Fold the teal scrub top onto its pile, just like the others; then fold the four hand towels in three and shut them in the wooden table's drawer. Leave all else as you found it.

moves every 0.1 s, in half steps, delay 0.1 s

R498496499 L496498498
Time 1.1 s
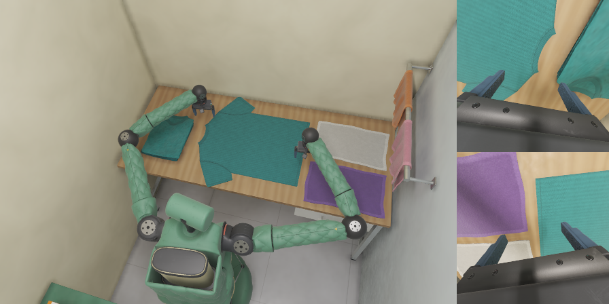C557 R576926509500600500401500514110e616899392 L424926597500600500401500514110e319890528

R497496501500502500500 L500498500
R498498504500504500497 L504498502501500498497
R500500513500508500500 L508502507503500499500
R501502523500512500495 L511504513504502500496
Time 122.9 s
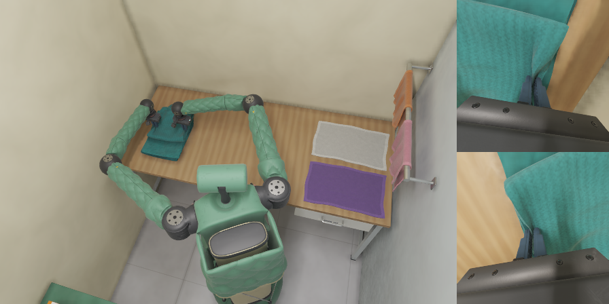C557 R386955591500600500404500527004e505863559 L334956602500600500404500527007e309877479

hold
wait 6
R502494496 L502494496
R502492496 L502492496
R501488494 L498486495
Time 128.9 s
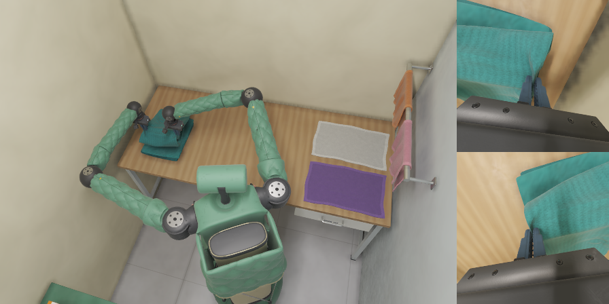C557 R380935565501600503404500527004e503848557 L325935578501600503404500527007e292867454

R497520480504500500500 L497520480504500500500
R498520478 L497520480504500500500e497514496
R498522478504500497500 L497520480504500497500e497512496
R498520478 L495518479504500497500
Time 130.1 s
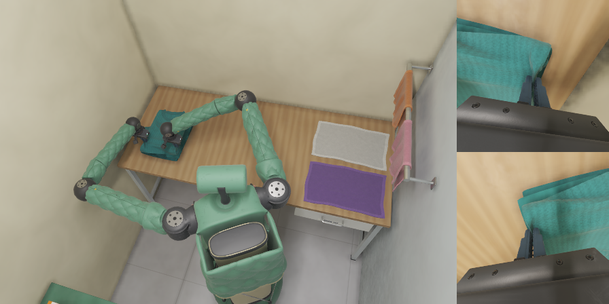C557 R377949552504599512404500527004e494851555 L322950566503599512404500527007e285874439

R499508486503500499500 L499508486503500499500
R501506489 L499506490
R502502492 L499502493
hold
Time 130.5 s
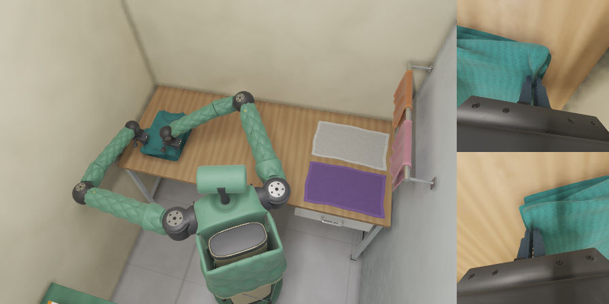C557 R376951550504599513404500527004e493852555 L321952564504599513404500527007e284875436

R502498496
Re486504497
hold
hold
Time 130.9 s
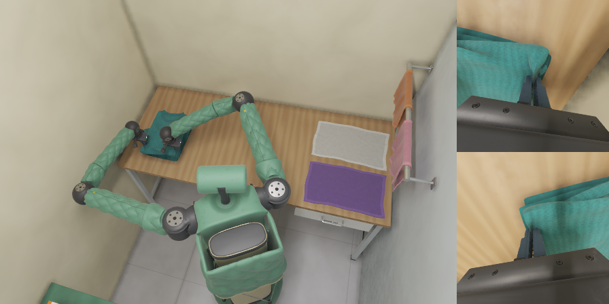C557 R376951550504599513404500527004e492851555 L321952564504599513404500527007e284875436

hold
L501498498
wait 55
R503496499502500501510
R503496499502500501504
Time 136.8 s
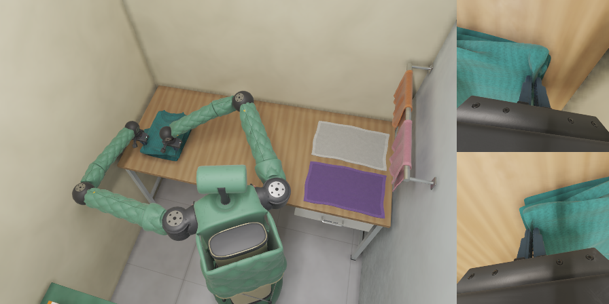C557 R376951550503599513404500527007e492850555 L321952564504599513404500527007e284875436

R504498497500500500506 L501498498502500501506
hold
R504498497
hold
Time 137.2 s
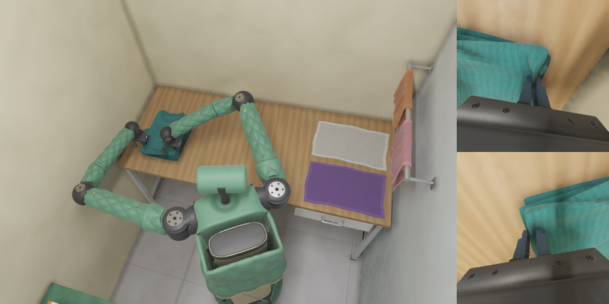C557 R376951549503599513404500527013e492851555 L321952564504599514404500527013e284875436

L503498499
hold
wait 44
R504496497500500500509 L501496498500500500509
hold
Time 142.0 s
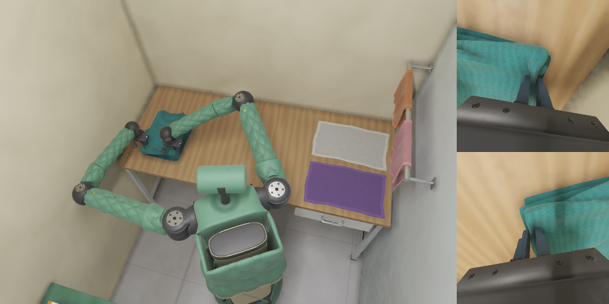C557 R376951549504599513404500527022e492850555 L321952564504599514404500527014e284875436

R506498497500500500510 L498498499499500502518
R506498497 L498498499
R506498497500500500506 L497496501500500500506
R509496496 L494496499
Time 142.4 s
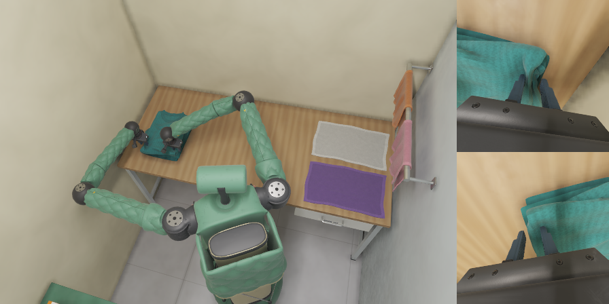C557 R377952549504599513404500527037e493850555 L319952564504599513404500527037e284875436

R512496495500500500504 L491496500500500500504
R517494493 L488494500
R520494493500500500503 L485494503500500500503
R520494493 L484494505
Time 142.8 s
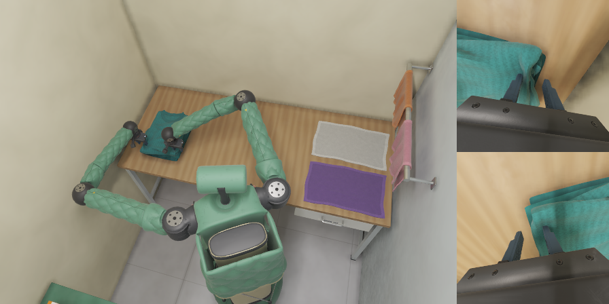C557 R380951548504599513404500527044e496850555 L317952565504599513404500527044e284875435

R517494493500500500503 L485492503502500501503
R510490494 L491488500499500502500e506498515
R504486493 L497486496e507498517
R502480492497500501500e489508499 L504480497e507496517
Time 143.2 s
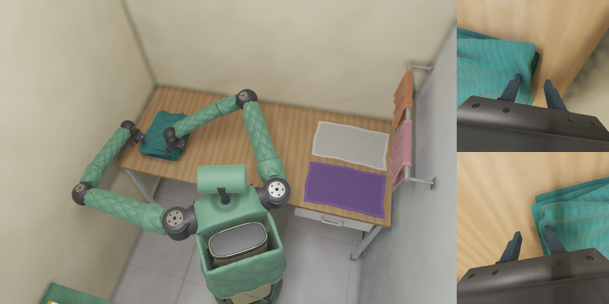C557 R382949547504599513404500527047e497848556 L314950565504599513404500527047e284874435

R502474492497500501505e496508500 L506474494499500502504
R501466494 L506462494497500501500
R499458493499500502500 L507456492497500501503
R498452492497500501500 L510452490
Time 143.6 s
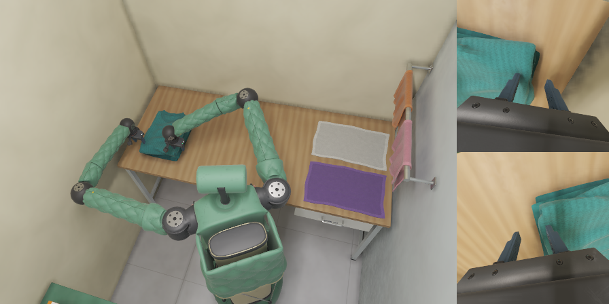C557 R381942545503599512404500527052e499845555 L315943564503599511404500527054e284871435

R497448494497500501505 L513444489499500502500
R494442494497500501500 L516438488497500501500
R492438493 L517436486497500501504
R492438493497500501500 L519436486497500501500e504480509
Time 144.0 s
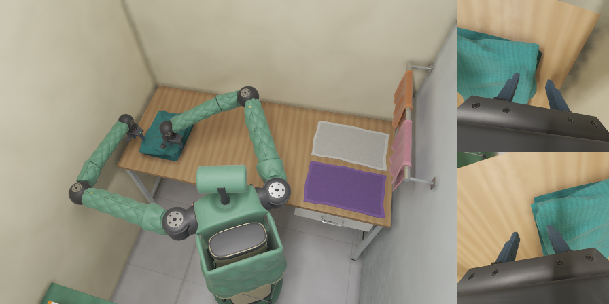C557 R380930544503599510404500527057e500841554 L318930561502599510404500527058e284867433

R492440493497500501503 L519438486e505480512
R494450494 L517446489e505486512
R494460494 L515458490497500501500
R496472495 L514470492
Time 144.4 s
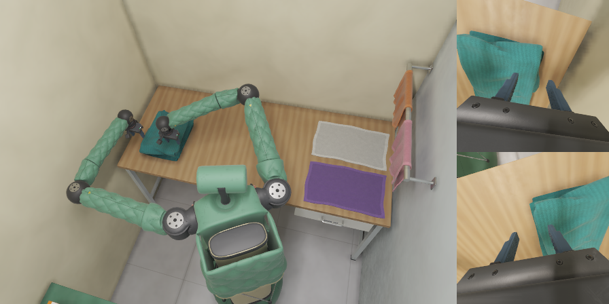C557 R378921543503600509404500527060e499836553 L321921559502600509404500527058e284863433

R498480499 L510478494
R501490498
hold
hold
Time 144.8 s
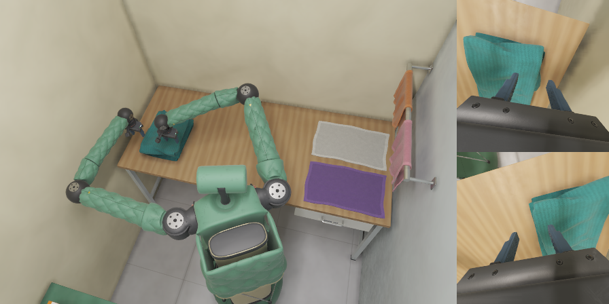C557 R377919543503600509404500527060e499835553 L322919559502600508404500527058e284862433

hold
L492502482495500502500
L480508462486500504500
L471512450480500507500
L468512446477500508500
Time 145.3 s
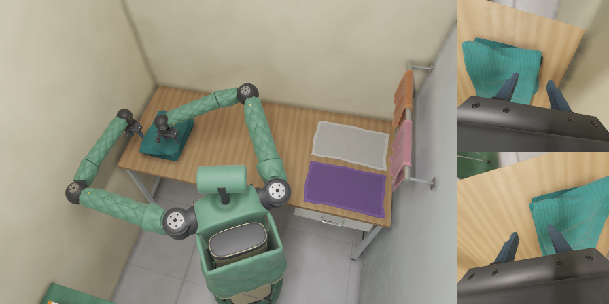C557 R377919543503600509404500527060e499835553 L318921552500600499404500527058e283862430

L472512448478500506500
L476510457482500504500e501500503
L487504474489500503500
hold
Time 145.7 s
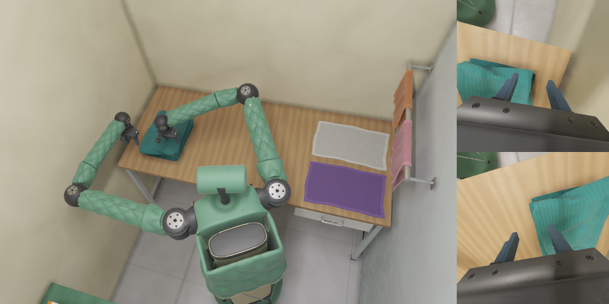C557 R377919543503600509404500527060e499835553 L312924544497599487404500527058e282862428

L504496497
hold
L503496499
R503502499499500502500 L504500505
R502510501499500502497 L508504511503500499500
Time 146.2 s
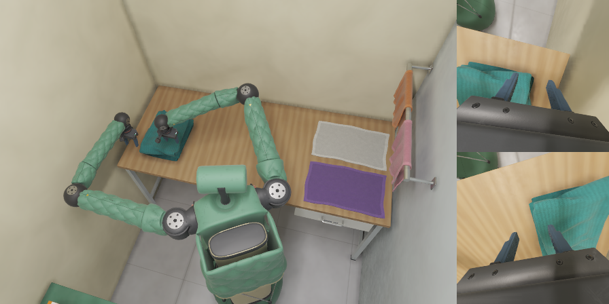C557 R377919543503600509404500527060e499835553 L312924543496599487404500527058e282862428

R500522504497500501500 L513512523505500498500
R498532508497500501497e482532504 L514518533505500498496
R497540510496500503500e484534505 L516524541505500498500
R498544508495500502500e483544507 L517526544507500499497
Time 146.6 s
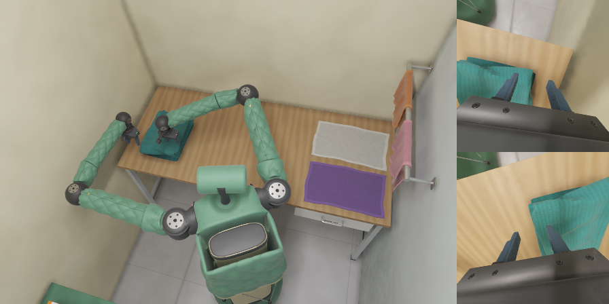C557 R377925545502600507404500527054e499839554 L314928549497599490404500527054e284864434

R497544505495500502500 L516526541510500499500
R498542504496500503495 L515526535510500499497
R498538504496500503500 L512526527508500498500
R501538503495500502500 L511524522508500498500
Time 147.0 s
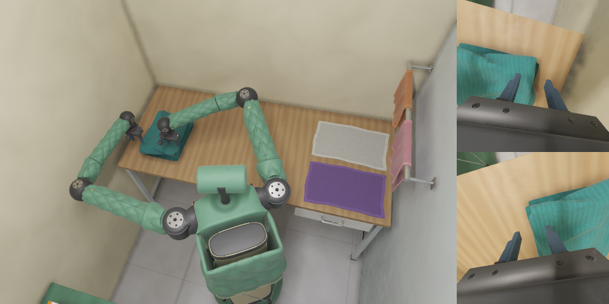C557 R375936547501600502404500527049e498847555 L317935559499600496404500527049e285867438

R502536501 L507526515508500498500e507516520
R502536501 L506526510e508514518
R502534501499500502500 L504524505e507514520
R503534499 L504526502
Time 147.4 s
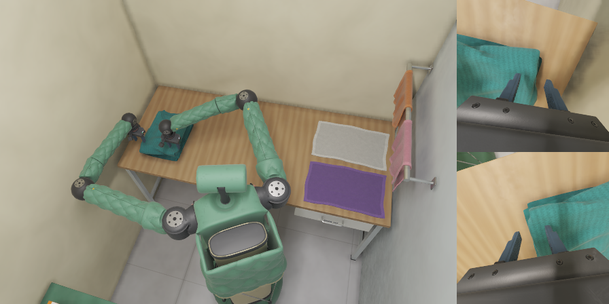C557 R375944547500600500404500527049e497853556 L318941562500600500404500527049e286869440

R502526501 L503522504
R504534497 L504530500
R502524501 L503522499
R503520499 L503518499
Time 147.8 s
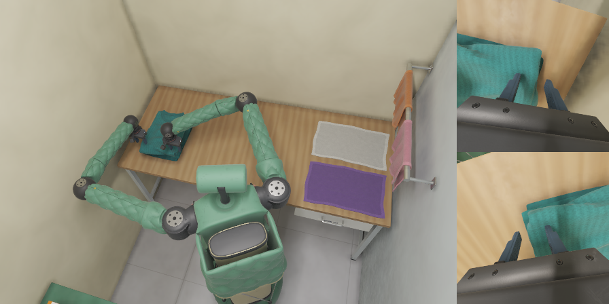C557 R375952548500600500404500527049e496856557 L318948562500600500404500527049e286871441

R504512497 L503512499
R504506497 L503506499
hold
R501498498
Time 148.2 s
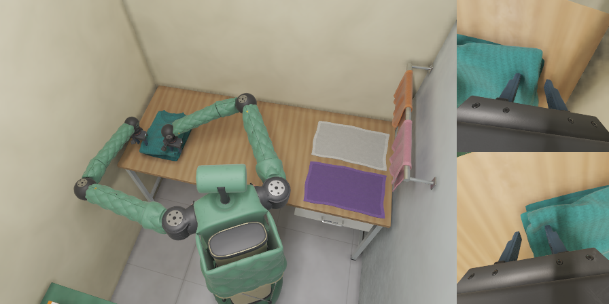C557 R376954548500600500404500527049e496858557 L318950563500600500404500527049e286873441

hold
hold
hold
R503498499500500500493 L504496497500500500493
R501498498500500500488 L504496497500500500488
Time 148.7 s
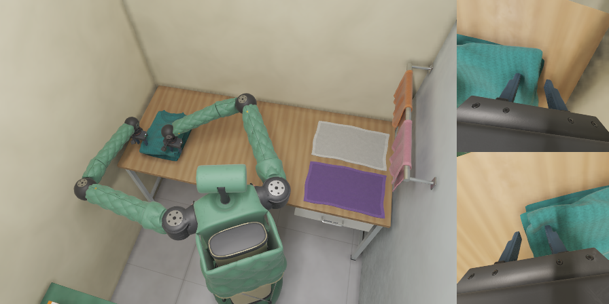C557 R375954548500600500404500527049e496858557 L318950562500600500404500527039e286873441

R501500498 L504496497
R500500500500500500486 L505496498502500501495
hold
R501498498 L504496497500500500500
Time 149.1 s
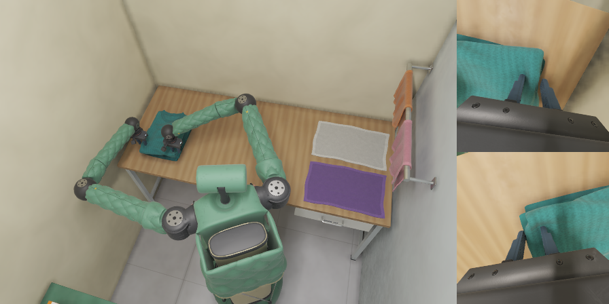C557 R375955548500600500404500527032e495858557 L319950562500600500404500527032e286873441

hold
L504496497
R503496499500500500494 L504496497500500500494
R500496500
hold
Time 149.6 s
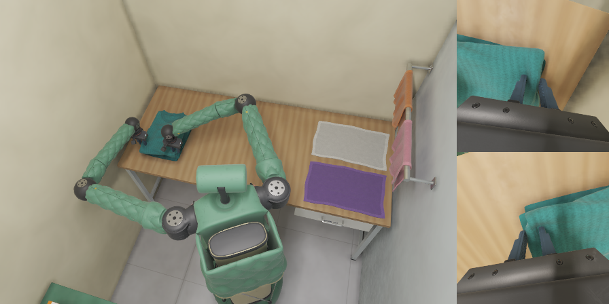C557 R374955548500600500404500527026e495859557 L319950562500600500404500527026e286873441

L503496499
R503498499500500500495 L503496499500500500494
L504496497
R501496498500500500494 L504496497500500500494
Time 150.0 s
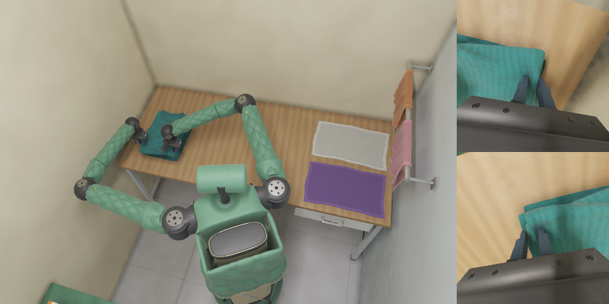C557 R374955548500600500404500527015e495859556 L319950562500600500404500527014e286873441

L505496498
R501498498
R501498498502500501495 L504496497501500503495
hold
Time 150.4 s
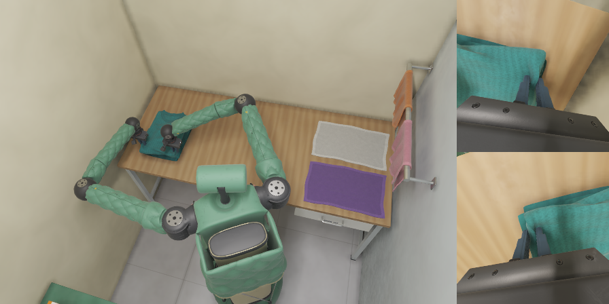C557 R374955548500600500404500527011e494859556 L320950562500600500404500527009e286873441

R501496498500500500500 L504496497500500500500
hold
R503498499500500500497 L503496499500500500497
R502498501500500500497
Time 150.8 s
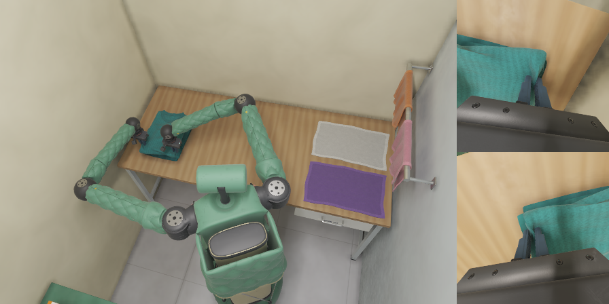C557 R374955548500600500404500527007e494859556 L320950562500600500404500527004e286873441

L504496497500500500503
hold
R502496496
L501496498500500500495
